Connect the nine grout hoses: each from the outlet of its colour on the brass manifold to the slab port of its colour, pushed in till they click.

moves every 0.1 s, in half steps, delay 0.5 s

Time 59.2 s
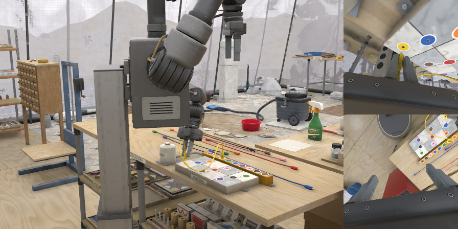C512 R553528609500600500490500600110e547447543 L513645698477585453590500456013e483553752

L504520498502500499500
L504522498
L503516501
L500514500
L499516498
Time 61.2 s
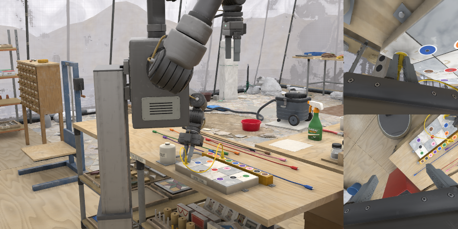C512 R553528609500600500490500600110e547447543 L513652698476585452590500456013e483559751

hold
L502492504
L511462519
L518424538
L522390545500504500500
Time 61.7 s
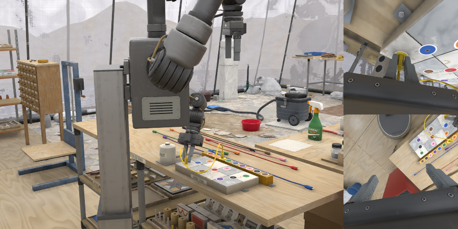C512 R553528609500600500490500600110e547447543 L513652698477585453590500456024e483559751

L519378544497510499500
L517388549489524496500
L515414559482534493500
L511450550482532495500
L507478536488520497500e511506500
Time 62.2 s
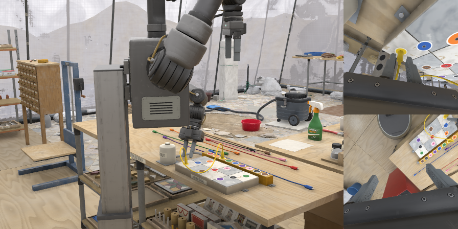C512 R553528609500600500490500600110e547447543 L516642703477585453590500456024e484548754

L504496524492514497500e513500501
L503498523494512496500e516490502
L504498520494512496500e518488501
L504498520495512498500e520488500
L505498522494512496500e518490501
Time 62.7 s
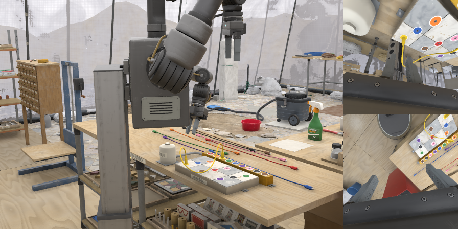C512 R553528609500600500490500600110e547447543 L519622714471582451580493441024e485539755

L505498522494512496500e520488502
L504500524492512497500e522486501
L507498532491516493500e529482503
L508498538490518491500e533482501
L509496542489520490500e537480499
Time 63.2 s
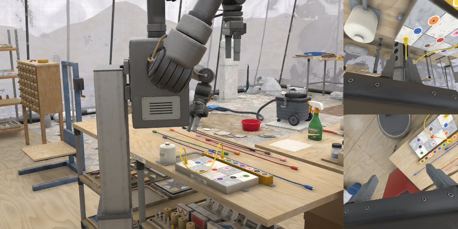C512 R553528609500600500490500600110e547447543 L520621720468580449573487433024e489537755

L510498544486524488500e547480497
L516500556481530482500e557484491
L525500568478536475500e573486488
L541500565477538466500
L556498550479538461500
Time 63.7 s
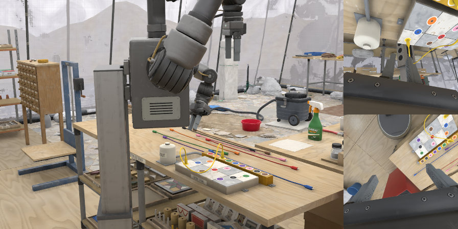C512 R553528609500600500490500600110e547447543 L522621727466578447564478426024e494534755

L565500520480536459500
L569500494483534455500
L570502474484532452500
L565500463487530449500
L561500460489526448500
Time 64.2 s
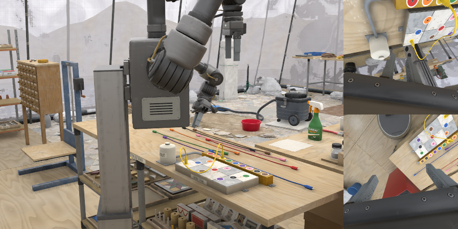C512 R553528609500600500490500600110e546448543 L529620742467575443534454418024e513530752

L561500460490524447500
L562502462494524446500
L560506463496522445500
L558512464498520444500
L557520465500518444500
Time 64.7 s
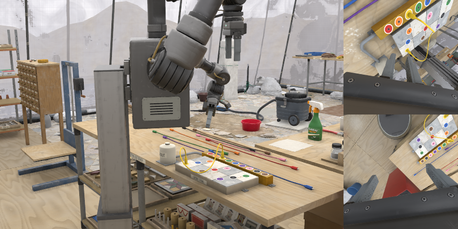C512 R553528609500600500490500600110e547448543 L544620739478577440495438422024e516530751

L552530469501516443500
L545540474503516442500
L537554480505516441500
L530562485508514442500
L519572494509512444500
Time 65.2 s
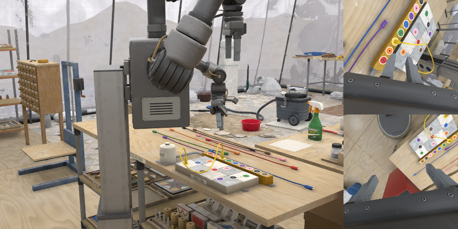C512 R553528609500600500490500600110e547448543 L558622730501579438453446430024e507531753

L511576500510510448500
L503582501507506465500
L500576500504502483500
L497552499502500495500
hold
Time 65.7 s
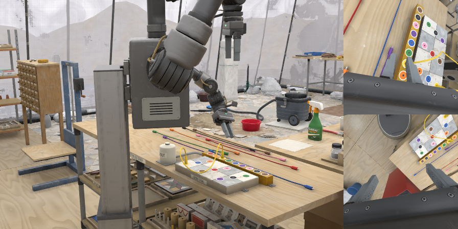C512 R553528609500600500490500600110e547448543 L569632724528573438424477439024e501537754

hold
hold
hold
hold
L513510484500504500500
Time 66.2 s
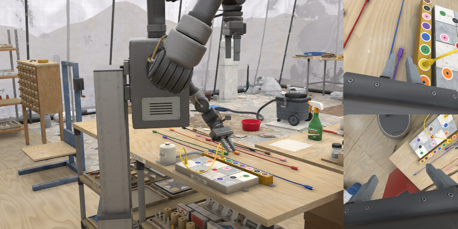C512 R553528609500600500490500600110e547448543 L570650724543567439418500443024e504548752

L523520468498510501500
L529540457498514501500
L527552458500512500500
L518550471500508500500
L508534488
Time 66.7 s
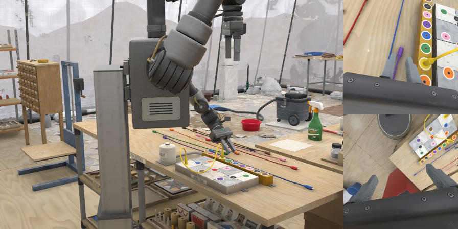C512 R553528609500600500490500600110e547448543 L570650724543567440418500442024e505548752

L500520500
hold
L500502500
hold
L500500500500500500476
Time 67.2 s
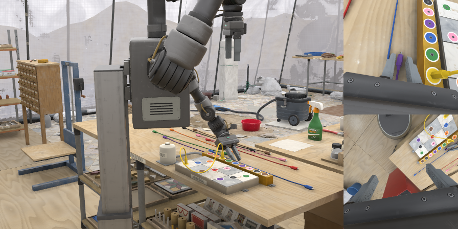C512 R553528609500600500490500600110e546448543 L576659715537567435414500450024e514556747

hold
hold
hold
L500490500
L500474500
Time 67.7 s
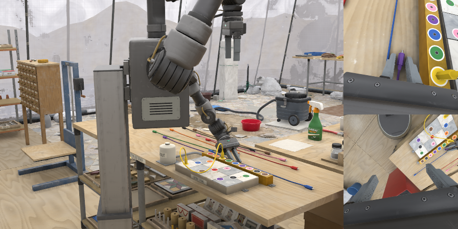C512 R553528609500600500490500600110e547448543 L576661715537567435414500450024e515558746

L500452500
L499432498
L499436498
L499462498
hold
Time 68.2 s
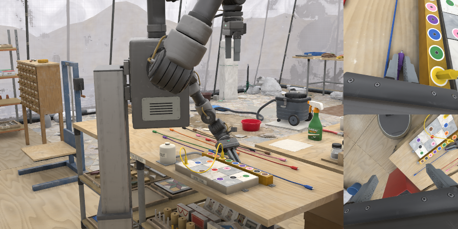C512 R553528609500600500490500600110e547448543 L576660715537567435414500450013e514557747

L502500499
hold
hold
hold
hold
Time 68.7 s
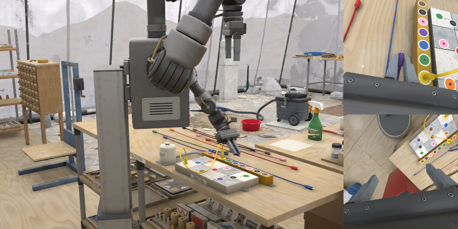C512 R553528609500600500490500600110e547448543 L576649715538567436414500450013e510549750

hold
L499500498
hold
hold
hold
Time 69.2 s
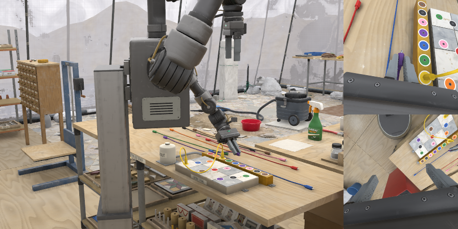C512 R553528609500600500490500600110e547448543 L576649715537567435414500450013e510549750

L498462501501496513500
L497426499500490526500
L495402498501486539500
L489404490503484547500
L486412478505480552500
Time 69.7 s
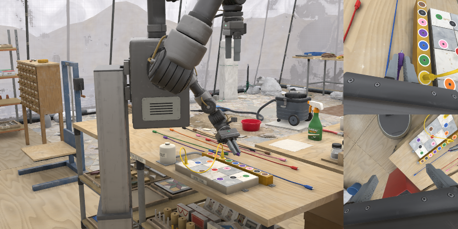C512 R553528609500600500490500600110e547448543 L576649715537567435414500450013e510549750

L484426463506478554500e517454499
L480444448508478553500e533462495
L475462437508478553500
L470478430511476552500
L469490428513474551500
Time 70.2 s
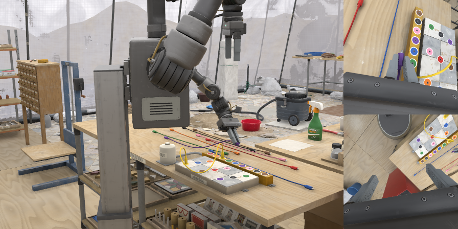C512 R553528609500600500490500600110e547448543 L574632714525576440422479441013e507536753

L471496428515474550500
L471500428515476550500
L471500428517476549500
L471500428521474548500
L468500427522474547500e587498454
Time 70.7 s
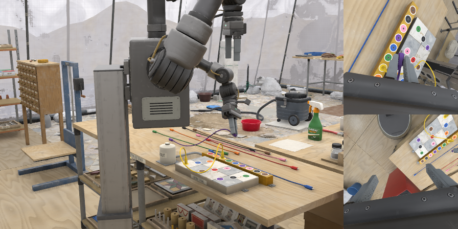C512 R553528609500600500490500600110e547447543 L569621703503585447447457427013e513530752

L468498427524474546500e586502446
L469498424526474545500e586504437
L471496423527474543500
L468500420529476542500
L468502416529476542500
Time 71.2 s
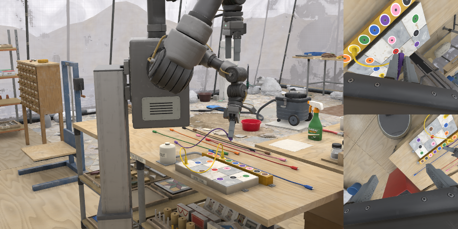C512 R553528609500600500490500600110e547448543 L561621684476588459486455412013e535530742

L467516414531476541500
L468536416529478538500
L474570430519486524500
L482600449509494511500
L492606475503498503500e513572453
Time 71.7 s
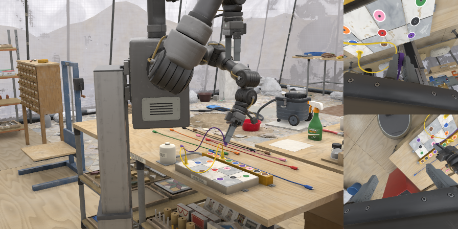C512 R553528609500600500490500600110e546448543 L554621665452583471519477404013e555533725

L497592493e507554465
L501554502
hold
hold
L499498498
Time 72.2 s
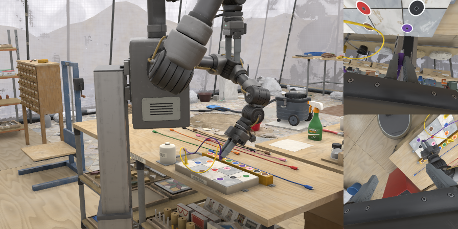C512 R553528609500600500490500600110e546448543 L548636648437574478533500405013e566549707

hold
hold
hold
L498508501
L498516501
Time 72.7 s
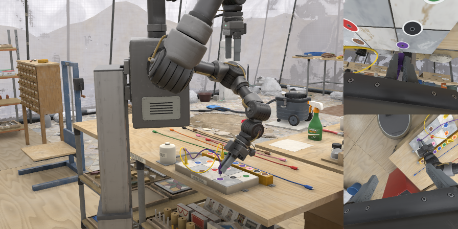C512 R553528609500600500490500600110e547447543 L548645648437575478533500406013e566553705

L498518501
L500514500
L500514500
L500516500
L500520500
L500526500499500498500
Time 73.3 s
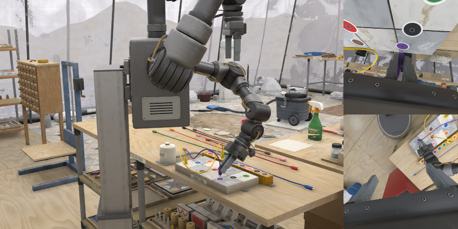C512 R553528609500600500490500600110e547447543 L547647648437575478533500406013e566554704

L500530500
L500536500
L500530500
hold
L500518500
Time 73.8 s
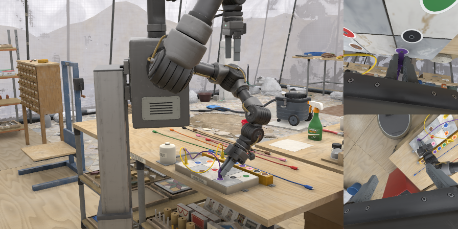C512 R553528609500600500490500600110e547447543 L547650648437574478533500406013e566556702

L500508500
L500502500
L500498500
L500496500
hold
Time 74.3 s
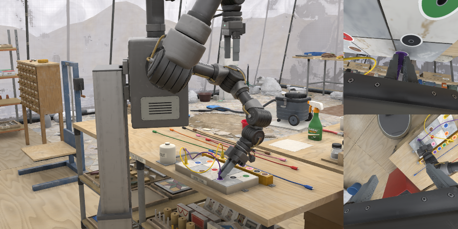C512 R552528609500600500490500600110e547447543 L547651648436573477533500405013e566557702

hold
hold
L502496499498500501511
hold
hold
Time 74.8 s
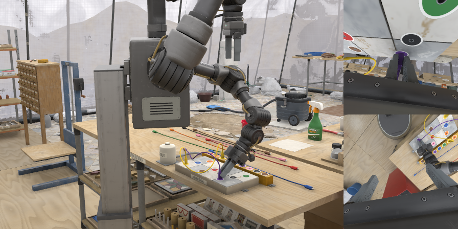C512 R553528609500600500490500600110e547448543 L547651648437575478533500406013e566557703

hold
L503496501
L524470509
L547436519
L560404522502498499500
L554386520503494497500
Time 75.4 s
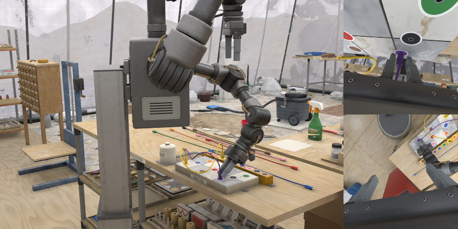C512 R553528609500600500490500600110e547447543 L548651648438575477533499406024e566557703

L534378518509484490500e487408551
L513382520513472486500e464414574
L498388527515464480500e445418589
L495396535515460478500
L494402542515458478500
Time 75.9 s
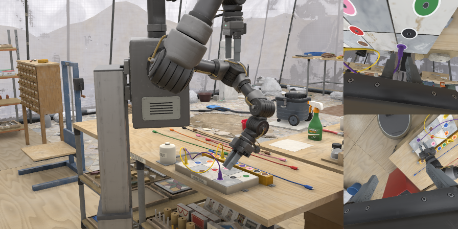C512 R553528609500600500490500600110e547447543 L556637651438575477534499406024e567544707

L495408544513454479500
L494412542509454481500
L496412541505452481500
L497412543502452480500
L497414543500452480500
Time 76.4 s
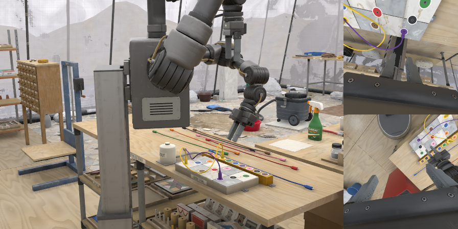C512 R553528609500600500490500600110e547448543 L559613657454585473554502416024e558528722

L495414544498452481500
L497412543497450482500e391478545
L497410543492450482500e386486538
L497408543490452482500
L495406544487454484500
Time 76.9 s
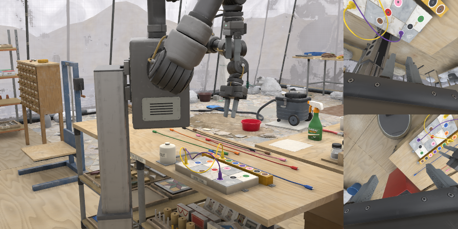C512 R553528609500600500490500600110e547448543 L558591667483593466582495443024e535516741

L494404546485456485500
L495402548483458486500
L495400548483462486500
L494408542484468487500
L495424535487474490500
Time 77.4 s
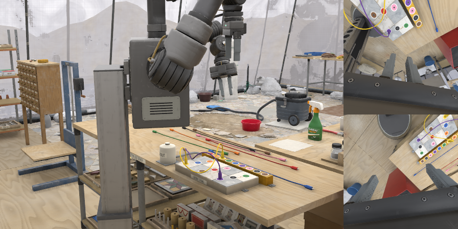C512 R553528609500600500490500600110e547448543 L557567679516591461596477485024e504513753

L498454520491486495500
hold
hold
hold
hold
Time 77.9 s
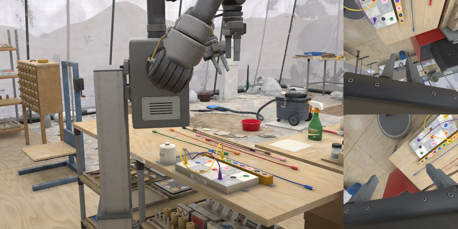C512 R553528609500600500490500600110e547448543 L556544690539582458592466520024e487518755

hold
hold
B493500500
B481500500
B466500500
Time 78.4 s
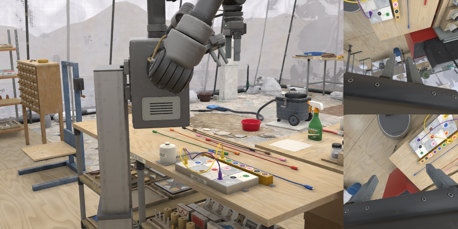C512 R553528609500600500490500600110e547448543 L556540692542580457591466524024e487518755

B454500500
B445500500
B439500500
B435500500
B436500500
B440500500
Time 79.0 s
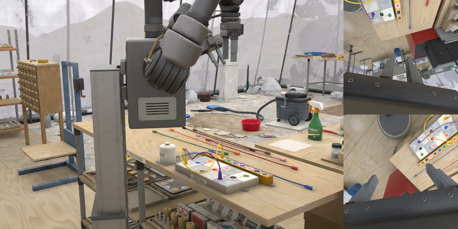C512 R546528609499600500490500600110e534448542 L548540691541580457591467524024e474518754

B447500500
B457500500
B469500500
B483500500
B495500502
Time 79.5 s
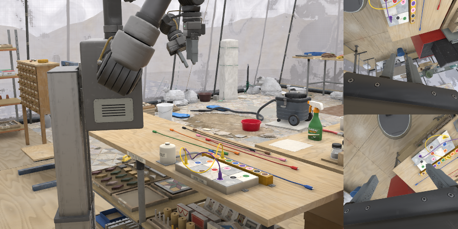C512 R511528605500600500490500599110e502447538 L514540688542580457591466524024e442518751

B500500509
B501500519
B500500529
L488498503 B500500539
B500500548
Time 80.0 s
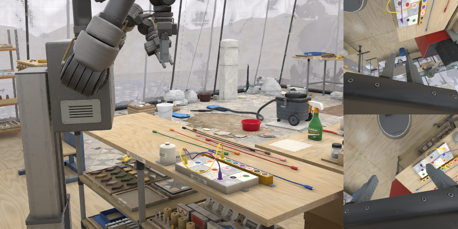C512 R492527603501600500490500599110e488447537 L495539686542580457590465524024e428518749

R494498502 L492498501500498500500 B500500556
B500500562
L504500500 B500500569
B500500573
R496500500 B500500578
